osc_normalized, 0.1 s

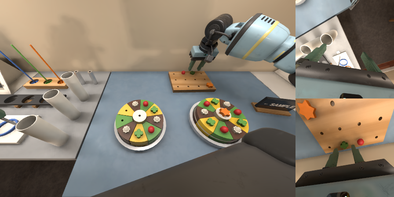R 613 -412 59, 21 -5 -98, 25 97 0, 41. L 380 309 194, -1 0 -100, -58 81 0, 110. Base. Head -16 50. Camera 215 -21 375, 62 -18 -77, -28 -96 0

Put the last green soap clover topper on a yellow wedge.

[-0.001, 0.004, -0.042, 0.000, 0.000, 0.000, 0.26, 0.000, 0.000, 0.000, 0.000, 0.000, 0.000, -1.00, 0.000, 0.000, 0.000, 0.000, 0.000]
